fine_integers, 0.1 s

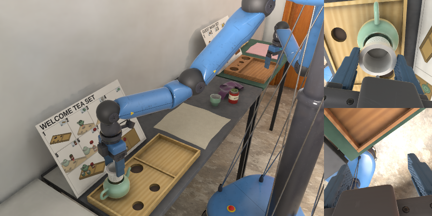R 401 -361 121, 4 -2 -100, 0 -100 2, 94. L 53 814 140, 0 0 -100, 98 17 0, 59. Base. Camera -683 1070 863, 72 -44 -54, -51 -86 1
40110,-36065,12128,31214,6,614,9400,5272,81369,13960,-20185,-24054,27,5856,0,0,0

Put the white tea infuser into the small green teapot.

40124,-36089,12113,31217,6,616,9400,5281,81380,13528,-20180,-24054,12,4979,26,-3,-5
